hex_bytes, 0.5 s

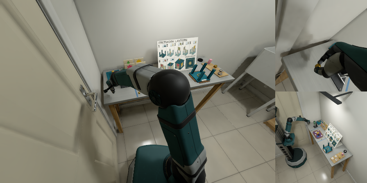R -194 561 491, 0 100 0, -61 0 79, 3, tips 15 34 124, 16 60 125, 7 45 63. Base. Head 8 49. Camera 622, 0 75 66, 100 0 0

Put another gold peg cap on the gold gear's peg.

30069D68D810801A2EFFF800800800800800800800800800800800800800800
